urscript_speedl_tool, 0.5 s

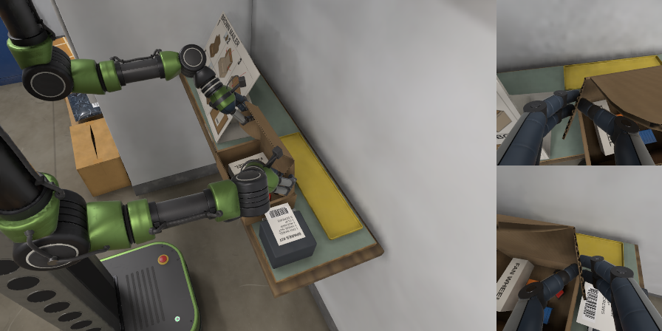R 116 693 524, 63 64 43, 62 -9 -78, 0, tips 0 -7 143, 12 6 146, -12 7 146. L 24 681 751, 68 71 17, 17 7 -98, 0, tips 0 5 142, 12 -6 145, -12 -12 145. Base. Camera 885, 2 77 63, 100 -2 0

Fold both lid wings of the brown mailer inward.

speedl(in_tool([-0.006, -0.026, -0.001, -0.36, 0.11, 0.53]), a=5) # right
rq_move(255) # right
set_thumb([0.000, 0.000, 0.000]) # right
set_index([0.000, 0.000, 0.000]) # right
set_middle([0.000, 0.000, 0.000]) # right
speedl(in_tool([-0.010, 0.019, -0.002, 0.26, 0.11, -0.46]), a=5) # left
rq_move(255) # left
set_thumb([0.000, 0.000, 0.000]) # left
set_index([0.000, 0.003, -0.003]) # left
set_middle([0.000, -0.003, 0.002]) # left
set_base([0.000, 0.000, 0.000])
